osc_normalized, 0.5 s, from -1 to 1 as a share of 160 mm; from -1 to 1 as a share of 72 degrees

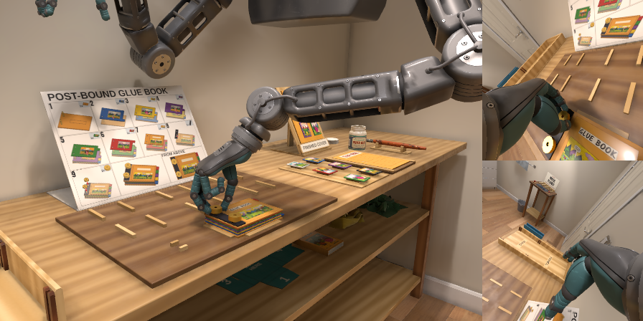R 506 -214 432, 0 0 -100, 100 0 0, 96, tips 15 -12 123, 21 106 124, 4 106 125, -13 107 122. L 378 50 51, 0 1 -100, -82 57 0, 18, tips 15 -31 124, 23 -63 124, 6 -64 125, -10 -41 59. Base. Camera 883 596 333, -71 -67 -24, -69 73 0

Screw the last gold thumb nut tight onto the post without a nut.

[0.000, 0.000, 0.000, 0.000, 0.000, 0.000, -1.00, 0.000, 0.000, 0.000, 0.000, 0.000, 0.000, 0.000, 0.000, 0.000, 0.000, 0.000, 0.000, -0.004, 0.009, -0.007, 0.002, 0.002, -0.567, 0.94, -0.004, -0.006, 0.000, 0.000, 0.000, 0.000, 0.000, 0.000, 0.000, 0.000, -0.006, -0.009, 0.000, 0.000, 0.000]
